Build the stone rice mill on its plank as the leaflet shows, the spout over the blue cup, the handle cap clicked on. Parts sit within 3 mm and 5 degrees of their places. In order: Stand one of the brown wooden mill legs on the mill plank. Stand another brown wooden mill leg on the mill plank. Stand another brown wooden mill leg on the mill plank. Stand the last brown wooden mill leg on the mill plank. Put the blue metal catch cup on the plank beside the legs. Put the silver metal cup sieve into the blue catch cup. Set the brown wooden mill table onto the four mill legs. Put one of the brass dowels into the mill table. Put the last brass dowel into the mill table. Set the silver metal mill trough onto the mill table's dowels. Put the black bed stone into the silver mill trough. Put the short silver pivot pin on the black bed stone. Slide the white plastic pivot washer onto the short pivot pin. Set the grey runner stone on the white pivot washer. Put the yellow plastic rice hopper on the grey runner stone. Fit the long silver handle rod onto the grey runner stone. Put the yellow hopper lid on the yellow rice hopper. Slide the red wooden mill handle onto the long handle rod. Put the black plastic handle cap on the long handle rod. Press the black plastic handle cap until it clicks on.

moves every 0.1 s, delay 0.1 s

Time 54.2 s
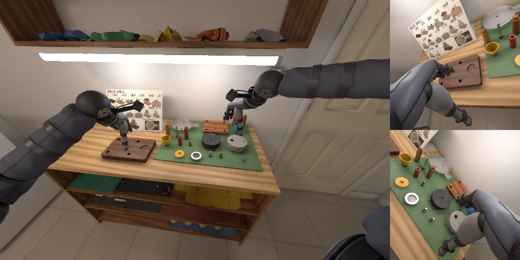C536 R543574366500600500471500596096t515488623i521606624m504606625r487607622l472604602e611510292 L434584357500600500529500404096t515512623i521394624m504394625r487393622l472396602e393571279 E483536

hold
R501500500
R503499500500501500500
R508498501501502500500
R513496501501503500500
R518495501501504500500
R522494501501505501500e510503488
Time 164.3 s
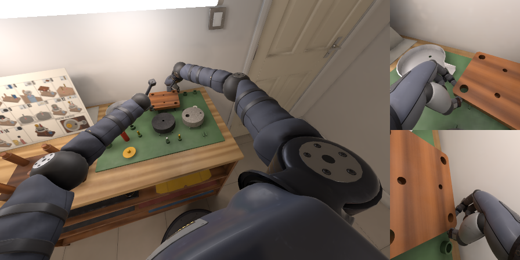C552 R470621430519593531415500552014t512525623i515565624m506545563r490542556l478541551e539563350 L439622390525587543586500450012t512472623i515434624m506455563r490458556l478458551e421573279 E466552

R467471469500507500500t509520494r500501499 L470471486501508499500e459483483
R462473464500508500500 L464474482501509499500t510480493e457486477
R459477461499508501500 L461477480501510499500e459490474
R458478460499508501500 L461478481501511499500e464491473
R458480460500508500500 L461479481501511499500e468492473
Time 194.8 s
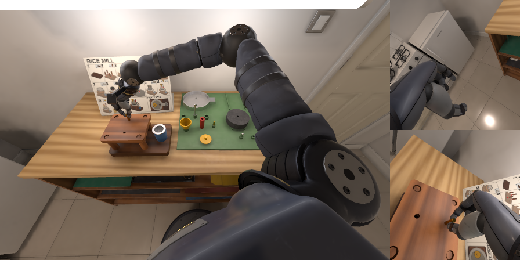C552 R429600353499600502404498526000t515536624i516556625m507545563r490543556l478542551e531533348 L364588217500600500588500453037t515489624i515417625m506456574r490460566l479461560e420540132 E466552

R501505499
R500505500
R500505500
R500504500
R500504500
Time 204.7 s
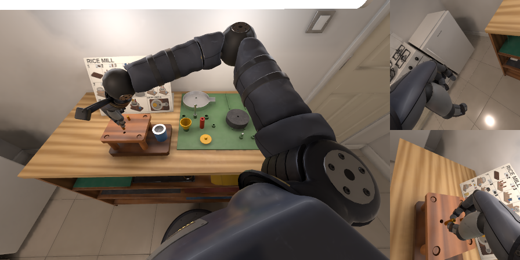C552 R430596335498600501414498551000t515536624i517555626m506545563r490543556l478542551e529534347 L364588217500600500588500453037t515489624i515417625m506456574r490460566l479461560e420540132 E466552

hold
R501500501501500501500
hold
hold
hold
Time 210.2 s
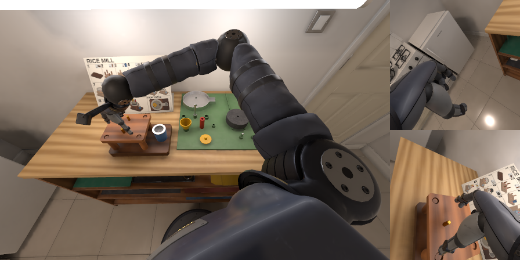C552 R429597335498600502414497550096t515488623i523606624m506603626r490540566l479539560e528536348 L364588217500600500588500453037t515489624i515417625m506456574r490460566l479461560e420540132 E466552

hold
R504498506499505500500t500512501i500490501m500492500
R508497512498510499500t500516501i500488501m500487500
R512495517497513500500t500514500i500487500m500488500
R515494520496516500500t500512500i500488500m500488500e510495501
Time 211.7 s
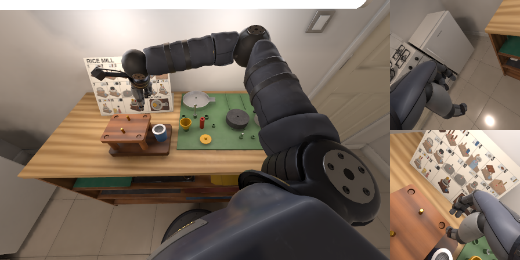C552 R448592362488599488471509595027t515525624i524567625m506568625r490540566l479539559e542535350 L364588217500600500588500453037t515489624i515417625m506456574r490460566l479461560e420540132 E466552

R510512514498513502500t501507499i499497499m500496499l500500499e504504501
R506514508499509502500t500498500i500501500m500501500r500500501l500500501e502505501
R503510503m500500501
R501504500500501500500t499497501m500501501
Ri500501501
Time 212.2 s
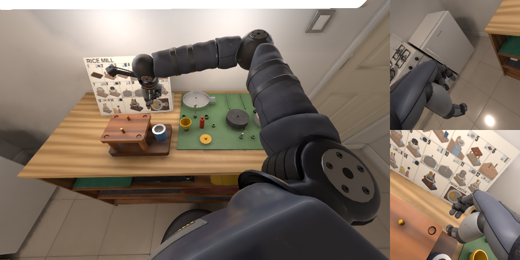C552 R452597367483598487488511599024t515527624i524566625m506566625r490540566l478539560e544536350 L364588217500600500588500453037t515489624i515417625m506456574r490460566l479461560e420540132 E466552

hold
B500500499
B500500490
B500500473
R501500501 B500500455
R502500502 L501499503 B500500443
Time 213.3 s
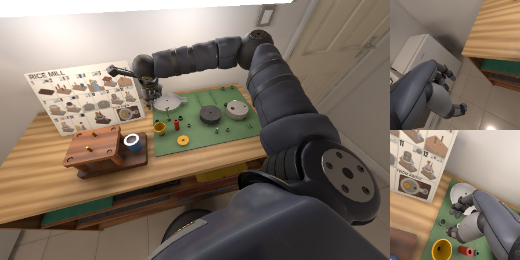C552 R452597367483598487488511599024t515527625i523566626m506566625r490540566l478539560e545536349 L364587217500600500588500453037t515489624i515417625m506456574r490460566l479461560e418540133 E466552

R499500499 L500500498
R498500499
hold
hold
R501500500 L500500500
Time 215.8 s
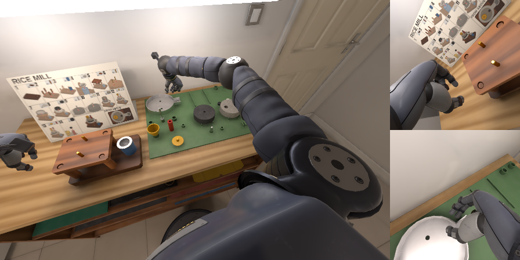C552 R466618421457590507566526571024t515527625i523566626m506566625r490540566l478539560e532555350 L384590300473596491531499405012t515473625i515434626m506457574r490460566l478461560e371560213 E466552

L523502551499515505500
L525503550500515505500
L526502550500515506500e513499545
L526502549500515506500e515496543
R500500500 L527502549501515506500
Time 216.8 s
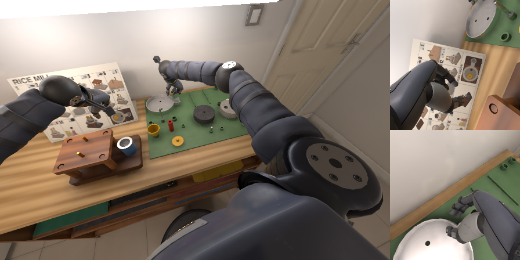C552 R466621422457590508567525570024t515527625i523566626m506566625r490540566l478539560e532556350 L411593354454588510477499403012t515473625i515434626m506457574r490460566l478461560e390562259 E466552

L531510544503515505500e528500530
L531514543503514505500
L531517541503514505500
L531523539503514504500
L529529536504514504500
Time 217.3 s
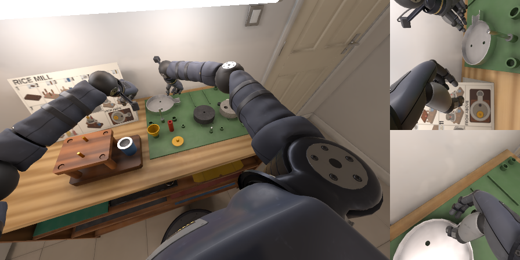C552 R466621422457590508567525570024t515527625i523566626m506566625r490540566l478539560e531556350 L430602380450582527450498414012t515473625i515434626m506457574r490460566l478461560e408564275 E466552

L524536529504512503500e529510516
L518540522503511503500e525508512
L509536513503508502500e517512507
L504528505502505501500
L500516500
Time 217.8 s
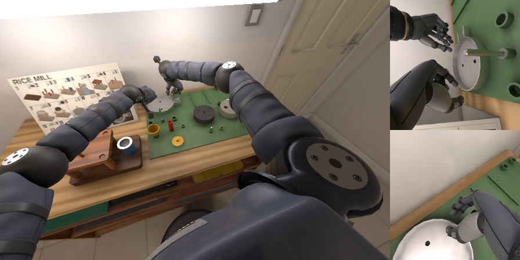C552 R466621422457590508567525570024t515527625i523566626m506566625r490540566l478539560e531556350 L438618391451578539436499423012t515473625i515434626m506457574r490460566l478461560e420569280 E466552

hold
L499501500
hold
hold
R498510501 L498511500500500498500
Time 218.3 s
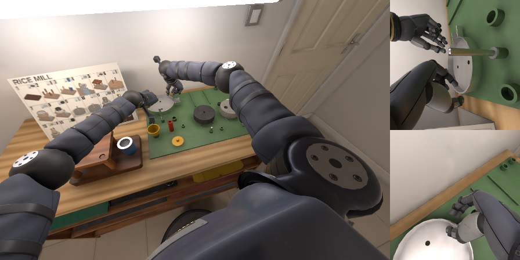C552 R466621422457590508567525570024t515527625i523566626m506566625r490540566l478539560e531556350 L439621391452578540435499424012t515473625i515434626m506457574r490460566l478461560e420570280 E466552

R497519502499500499500 L497521500499500497500
R498521501 L498522500
R499514501 L499515501
R500508500 L501508500
hold
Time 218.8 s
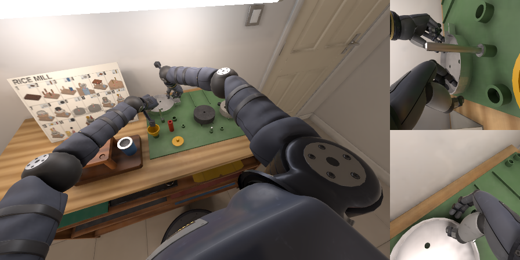C552 R466629422458591507567526569024t515527625i523566626m506566625r490540566l478539560e528561348 L438629391454580539435500424012t515473625i515434626m506457574r490460566l478461560e423575280 E466552

hold
hold
Rt500505500i500495500m500495500 Lt500494500i500505500
Rt500506500i500494500 Lt500493500i500506500
Ri500494500m500494500 Li500506500
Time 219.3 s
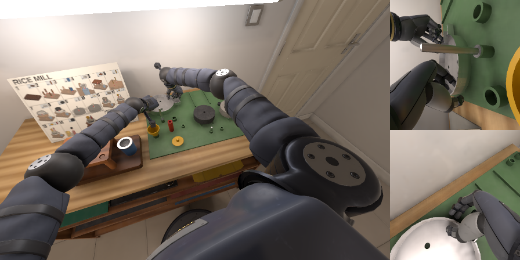C552 R466629422458591507567525569017t515531625i524562626m506563626r490540566l478539560e527561348 L438629391454580539435500424006t515468625i515438626m506457574r490460566l478461560e423575280 E466552

Rt500505500i500493500m500494500 Lt500494500i501506500
Rt500505500i500494500m500494500 Lt500495500i501506500
Rt500505500i500493500m500494500 Lt500495500i501507500
Rt500505500i500494500m500494500 Lt500495499i501506499
Rt500505499i500495499m500499499 Lt500496500i500503499
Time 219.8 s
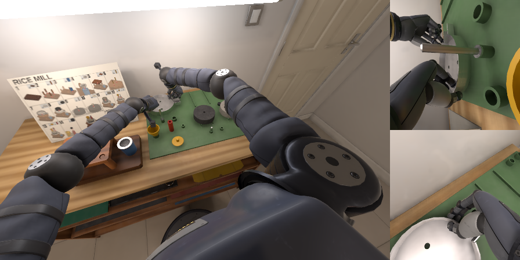C552 R466629423458591507567525569001t515538625i524553626m506554626r490540566l478539560e527561348 L438629391454580539435500424000t515461625i516445626m506457574r490460566l478461560e423575280 E466552

Rt500502499m500498499 Lt500494498i501508497m500500499r500500499l501500499
Rt501509497i499495498m500495497r500500498l501500499 Lt501487495i502515494m500500497r500500497l501500497
Rt502516494i498491497m499491496r500500497l501500497 Lt502481491i504522490
Rt502520492i497489496m499489495r500500497 Lt502482492m500500497r500500497l501500497
Rm499490495r500500497l501500497 Lm500500497r500500497l501500497
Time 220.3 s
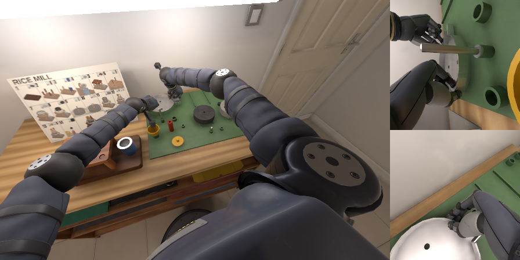C552 R466629422458591507567525569000t515539624i525551626m506553625r490540564l479539558e527561348 L438629391454580539435500424000t515459624i517447626m506457571r490460563l479461557e423575280 E466552

Rt503520492r500500497l501500497 Lm500500497
Rr500500497 Lm500500497r500500497l500500498
R500499499r500500497l500500498 Lm500500497l500500498
Rr500500497l500500498 Lm500500497r500499497l500500498
hold
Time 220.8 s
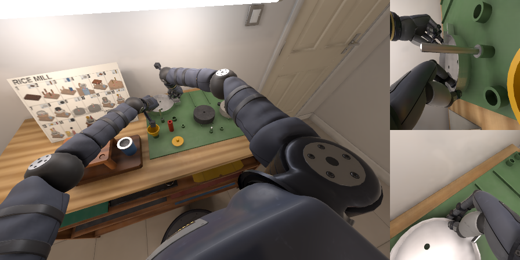C552 R466629422458591508567525569000t515540624i524551626m506553625r490540559l479539553e527561348 L438629391454580539435500424000t516459624i517447626m506456566r490460558l479461553e423575280 E466552

Rr500501498l500501498 Li503521491m500500497r500499498l500499499
hold
L500499498
Rr499501499l500501499 Lm500499499r499499499l500499499
hold
hold
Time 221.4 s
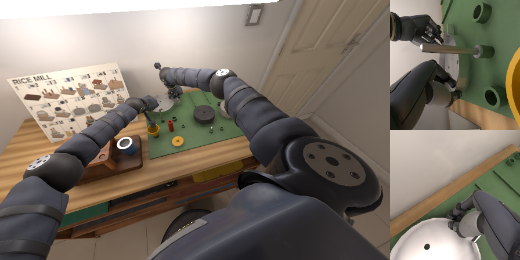C552 R466629422458591507567525569000t515539624i524551626m506553625r490541557l479541551e527561348 L438629391454580539436500424000t516459624i517447626m507456563r490458557l478459551e423575280 E466552

R500493499r500501499l500501499 L500494499m500499500r500498499l500499499
R500487499 L500487499
R500478499 L499478499
R499471497 L499473497
R497464493e507479503 L497465492
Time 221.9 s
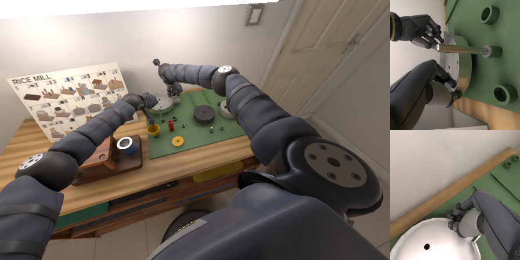C552 R465622422458591507567525569000t515539624i524551626m506553625r490542556l478542551e529557349 L438622391454580539435500424000t516459624i517447626m506455563r490457556l478458550e420571279 E466552

R494459488e506475502 L494460487e475479492
R489457479e506475501 L488458478e467477486
R484458471e503477501 L484459471
R481462465e502478499 L481463465
R479467462 L479468461
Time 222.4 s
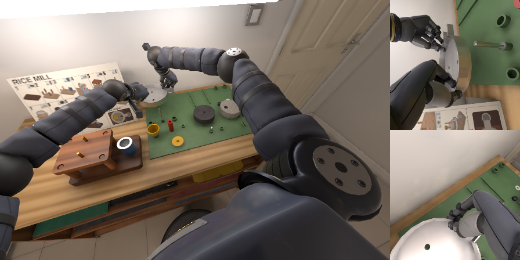C552 R459601410458591508567525569000t515539624i524551626m506553625r490542556l478542551e532544349 L431601379454579540435500424000t516459624i517447626m506455563r490457556l478458550e402561271 E466552

R477473459 L477473458
R475477457 L475478457
R474480456 L474481456
R474482455e483487494 L474484454499499500500
R474485454e481486492 L474486453
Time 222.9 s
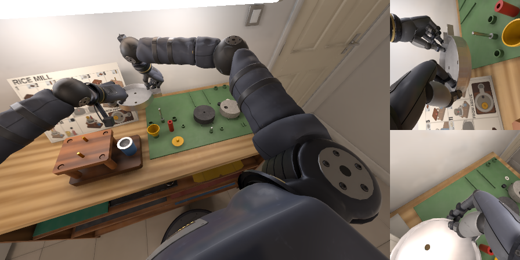C552 R445590388458591508567525570000t515539624i524550626m506553625r490542556l478542551e527538347 L418590356453579539436500423000t516459624i517447626m506455563r490457556l478458550e384557251 E466552

R474487453 L474488453
R474490453 L474490453e478492453
R474490454t504521492i497490496m499491496r500501500 L474490454
R474490454499499500500 L474490454
R474490453e473492486 L474491453
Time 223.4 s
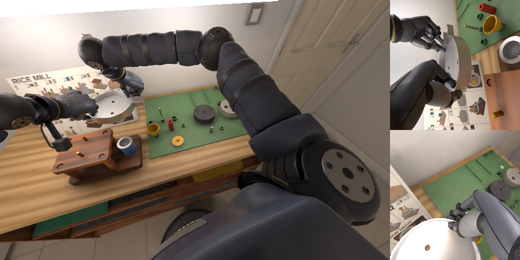C552 R431584364458591507567525570000t515539624i525550626m506553626r490543556l478542551e514533342 L405584332453579539436500423000t516459624i517447626m506455563r490457556l478458550e373553226 E466552

R474490453e469491483 L474491453
R474492453500500500500e469494481 L474492453500499499500
R474497453e468498479 L474497454
R475502456 L475503456
R479509464 L480510464
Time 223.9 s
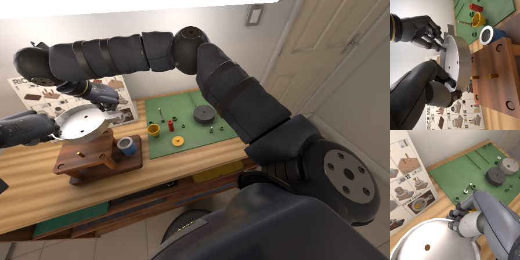C552 R417582340459591507567525570000t515539624i525550626m506553626r490543556l478542551e498531332 L390583308454580539437501423000t516459624i517447626m506455563r490457556l478458550e371553197 E466552

R485516473 L486516473499500500500
R492519484e488516494 L492518484
R497517493e495519500 L497516493
R500509499t505521491i496489495 L500510499
R501502500 L501503500
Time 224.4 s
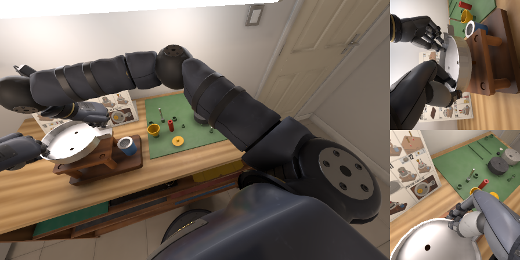C552 R412591332459591507567525570000t515539624i525550626m506553626r490543556l478542551e492538329 L386591299454580539437501423000t516459624i517447626m506455563r490457556l478458550e373554186 E466552

hold
hold
hold
hold
hold
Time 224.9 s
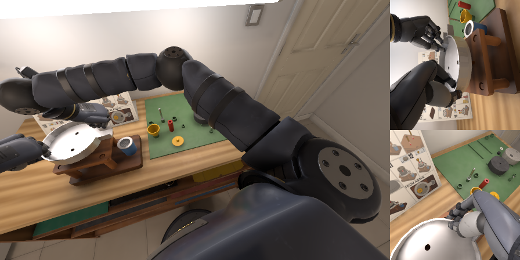C552 R412591332459591507567525570000t515539624i524550626m506553626r490543556l478542551e492539329 L386591300454580538437500423000t516459624i517447626m506455563r490457556l478458550e373554187 E466552

hold
R502498499
L501499500
hold
hold
hold
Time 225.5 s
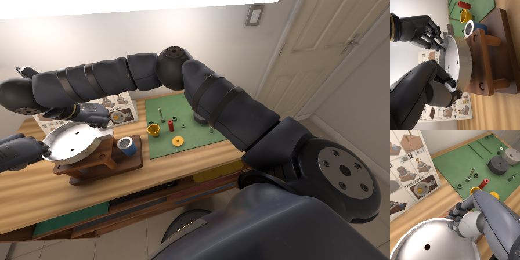C552 R413591332459591507567525570000t515539624i524550626m506553626r490543556l478542551e492538329 L386591300454580538437500423000t516459624i517447626m506455563r490457556l478458550e373554187 E466552

R501499500 L501500500
R501502500 L501502500500501500500
R501504500499501500500 L501504501
R501504500499501499500 L500504501499501500500
R501504500 L500504501
R501504500499501500500 L500504501499501499500
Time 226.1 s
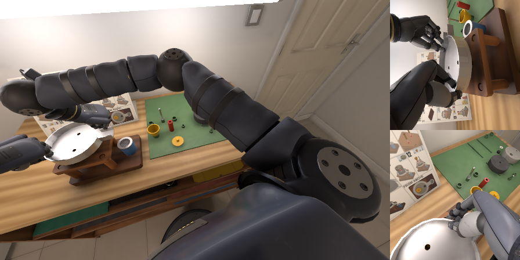C552 R413593332460591507568525569000t515540624i524550626m506553626r490543556l478542551e492540329 L386593300454580538436500424000t516460624i517447626m506455563r490457556l478458550e373555188 E466552

R502504499 L500504500
R501503499 L501504500
R501504500 L501504500
R501504500 L501504500
R501504499 L501504499
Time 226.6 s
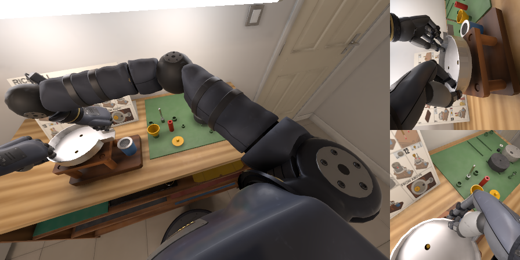C552 R413596332460591506568526568000t515540624i524550626m506553626r490543556l478542551e492542329 L386596301456581538435500424000t516460624i517447626m506455563r490457556l478458550e373556188 E466552

R501503499 L501504499
R501503499 L501504499
R501503500 L501504500
R500503500 L501504500
R500503500 L501504500
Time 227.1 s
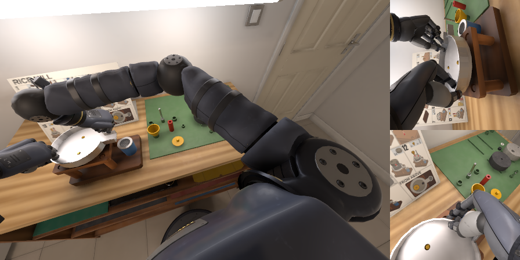C552 R413598332460591506568525568000t515540624i524550626m506553626r490543556l478542551e492543329 L386599301455581538435500424000t516460624i517447626m506455563r490457556l478458550e373556188 E466552

R501504499500500500500 L501504499
R501504499 L501503499
R501503499t506521491m500490495e500509501 L501503499
R500503500e500510501 L501504500
R501503500e500508501 L501504500
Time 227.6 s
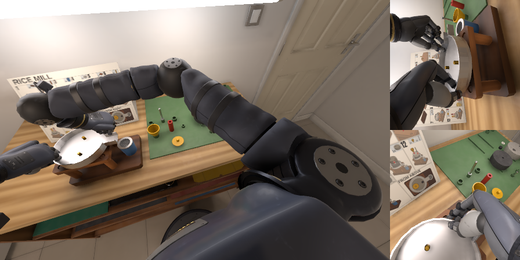C552 R413601332460591506569525568000t515539624i524550626m507553626r490543556l478542551e491546330 L386601301456581538435500424000t516460624i517447626m506455563r490457556l478458550e373557188 E466552

R501502500 L500503500
R501501499
hold
hold
L500499500
hold
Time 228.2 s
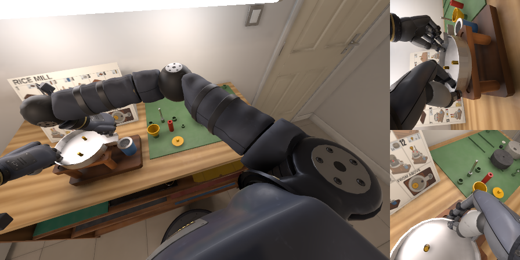C552 R413602332460591507569525568000t516539624i524550626m508553626r490543556l478542551e491548330 L385602301455581538435500424000t516460624i517447626m506455563r490457556l478458550e373557188 E466552

L500500500
hold
L500499500
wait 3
Rt505520492i496490496m498491495 Lt501482493i503519491
R500502500t503510497i498495498m499496498 L500500500t500491497i501510496
Rt500499500i501500500m501500500 Lt500501500i501500500
Rt500498500i501501500m501502500 Lt500502500i500498500
Rt500498500i501504500m500503500 Lt500503500i500497500
Rt500497500i501506501m500504500 Lt500503500i500497500
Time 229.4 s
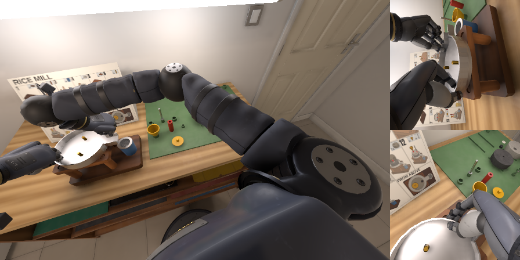C552 R413602332460591506568525568001t516537625i525552626m508555626r490543556l478542551e491548330 L385602301455581538435500424000t516462624i517445626m507455563r490457556l478458550e373557188 E466552

Rt500492500i500511500m500509500r500499502l500499502 Lt500508500i499491500m500501503r500502502l500501502
Ri499510500m499509500r500497504l500499503 Lr500501504l500501503
Rt500495500i499507499m499506500r500498506l501498506 Lm500501507r500502507l501502506
R500499500m499502500r500500504l500499504 Lm500500505r500500505l501501503
Rr500500503l500500502 Li499499500m500500504r500500502
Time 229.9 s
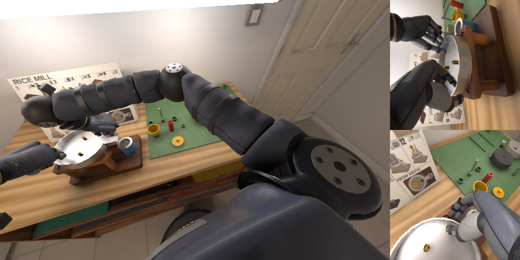C552 R413602332460591506568525568020t515529625i524564625m507565626r490541562l478540556e491548330 L385602301455581538435500424009t516470624i516436626m507456569r490459562l478460556e373557188 E466552

Rr500500502l500500502 Lt499501500m500500502r500500502l500500502
Rm499500500r500500502 Lm500500502
R501494500i499500500r500500502 L501494500m500500502r500500502
R501486500r500500502l500500502 L501485499m500500502r500500502l500500502
R500482500 L495479493m500500502
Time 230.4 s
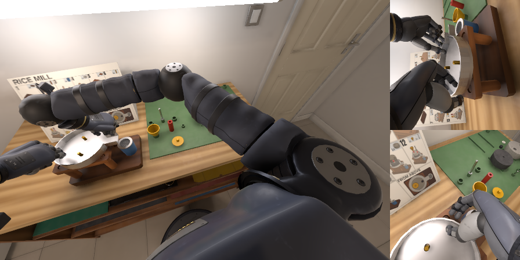C552 R413600332460591506568525568021t515529625i524565625m506565626r490541565l478540558e492547330 L386599301455581538435500424010t515471624i515436626m507456572r490459564l478460558e373556188 E466552

R500483500 L487479485r500501501l501500501
R500488499l501499501 L483483481l501500501
L485489483r500501501
R500499500 L491495489
hold
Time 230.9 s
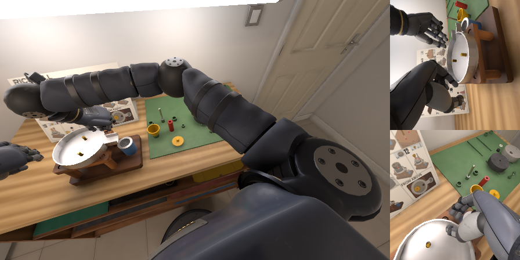C552 R413595332460591506569525568021t515529625i523565625m506565626r490541566l479539560e492544330 L379591293455581538435500424010t515471624i515436626m507456574r490460566l479460560e375554179 E466552

hold
hold
L500499500
hold
hold
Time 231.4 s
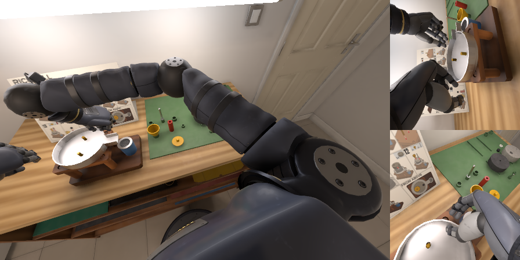C552 R413595332460591506568525568021t515529625i523565625m506565626r490541566l479539560e491544330 L379591293455581538435500424010t515471624i515436626m507456574r490460566l479460560e375553179 E466552

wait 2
R500500500
Rt499491501i501512501m500505500r500499502
Rt499470501i501530499m500518501r499501516l500499507
Rt499451493i499553488m499543495r496527543l498509531
Rt499449484i498548484m498554486r494568543l494545544
R500500500t498465482i497530486m498545482r497581521l489581519
